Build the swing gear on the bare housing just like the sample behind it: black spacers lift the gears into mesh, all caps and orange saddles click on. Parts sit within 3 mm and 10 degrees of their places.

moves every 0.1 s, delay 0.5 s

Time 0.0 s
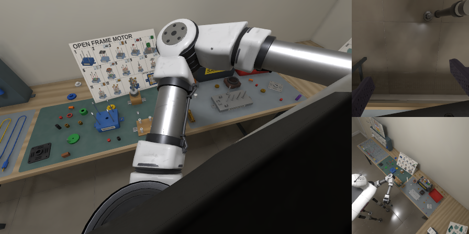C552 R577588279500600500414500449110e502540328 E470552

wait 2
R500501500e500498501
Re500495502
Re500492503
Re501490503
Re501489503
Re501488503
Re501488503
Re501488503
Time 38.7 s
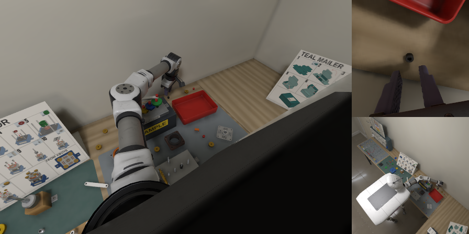C552 R484657418482598510451500413026e460583330 E470552

R502520497500501500500
R502523497
R501516499
R500509500
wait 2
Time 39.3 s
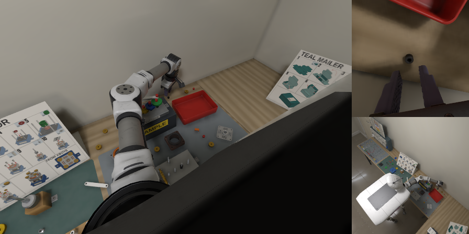C552 R484659418482598510452500412026e460583330 E470552

R500500500500500500474
hold
hold
hold
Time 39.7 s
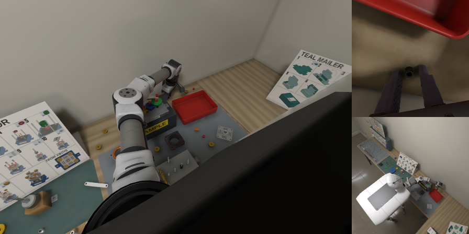C552 R485665417482598510451500413026e461587330 E470552

hold
hold
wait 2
R504487497500499500500
R510474493
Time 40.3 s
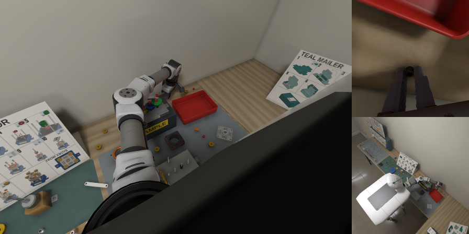C552 R485665417482598510451500413013e461587330 E470552

R520461486500498500500
R530459478500497500500
R541466471500494500500
R549478465499492500500
R555490461499491500500
R556495459499490501500
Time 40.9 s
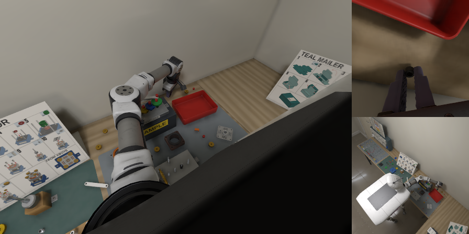C552 R487659415482598510452500412013e459584330 E470552

R556497459499489500500e519502507
R557498460499488500500
R557499460499488500500
R556498459500488500500
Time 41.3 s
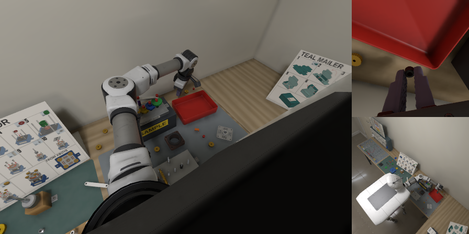C552 R504646403481598509460501409013e457576330 E470552

R556497459500489500500
R556497460500490500500
R555497461499491500500
R551498464499492500500
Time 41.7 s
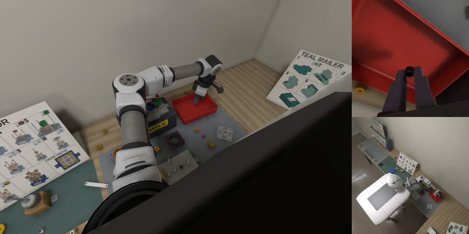C552 R527645387480598505474500403013e465575332 E470552

R541499471500494499500
R530499478500496499500
R517500487
R509500493
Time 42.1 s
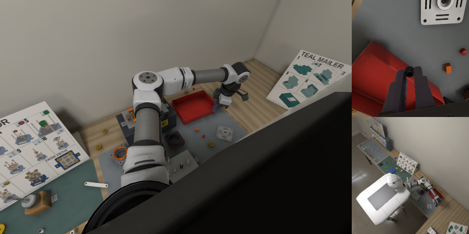C552 R550644371479598503489500401013e478575335 E470552

R503501498
hold
hold
hold
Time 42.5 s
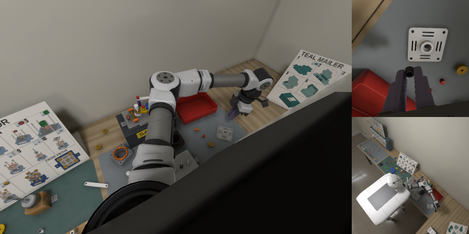C552 R565643360479598501497500400013e490576336 E470552

B500501501
B500505502
B500509505
R500499500 B501515508
B501520511
B501525513
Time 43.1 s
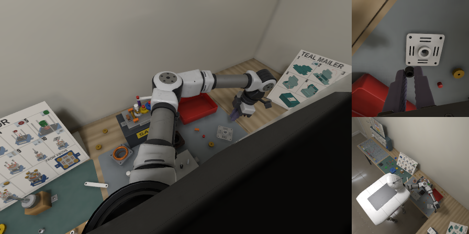C552 R567644359479598501497500400013e492576336 E470552

B501529515
B501532517
B501536519
B501539521
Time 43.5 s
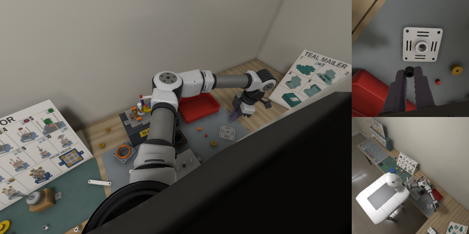C552 R567644360479598501497500400013e492576336 E470552

B501542523
B501544524
B501546524
B501546525
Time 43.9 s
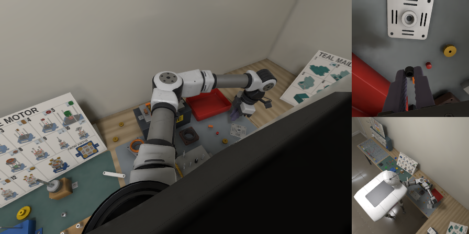C552 R567644360479598501497500400013e492576336 E470552

B501547525
B501546525
B501546524
B501544524
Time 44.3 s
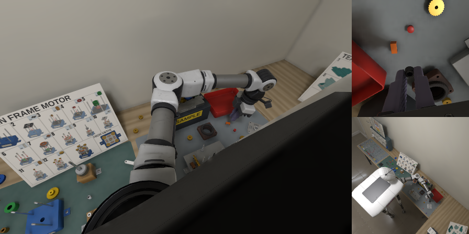C552 R567644360479598501497500400013e492576336 E470552

R500500500 B501542523
B501539521
B501536519
B501533517
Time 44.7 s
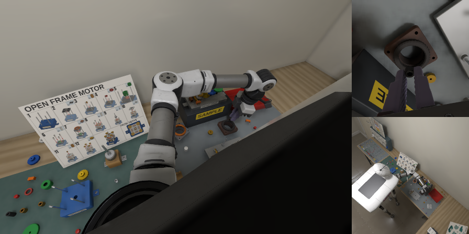C552 R567643360480598501497500400013e489576335 E470552

B501529516
B501525514
B501520511
B501515508
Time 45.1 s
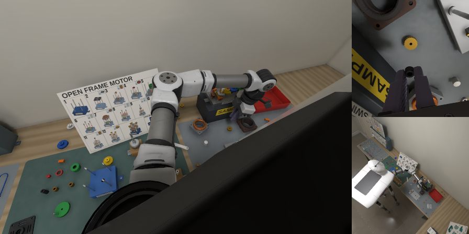C552 R567643360480598501497500400013e492576336 E470552

B500510505
hold
hold
hold
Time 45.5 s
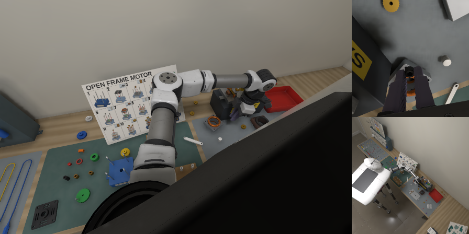C552 R567643360480598501497500400013e492576336 E470552

hold
hold
hold
hold
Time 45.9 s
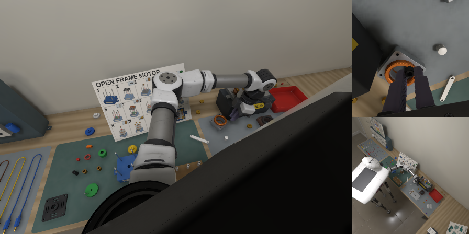C552 R567643360480598501497500400013e492576336 E470552

R510498493500499500500
R522495484500497500500
R535493474500495500500
R543494468500492500500
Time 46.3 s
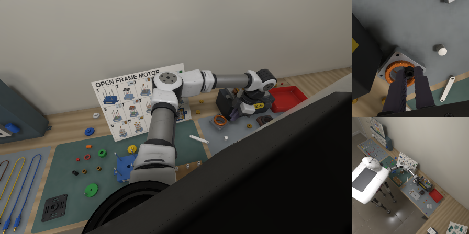C552 R567643360479598501497500400013e492576336 E470552

R550497463500490500500
R553499460499489500500
R552502461499490500500
R548505464500491500500
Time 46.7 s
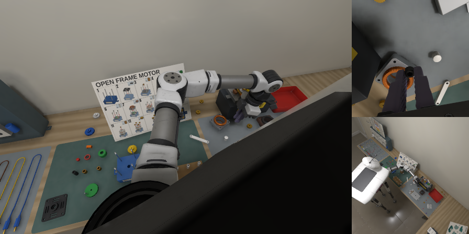C552 R573642356479598500500500400013e496576336 E470552

R538507471500493500500
R528507479500495500500
R516505489
R509503494
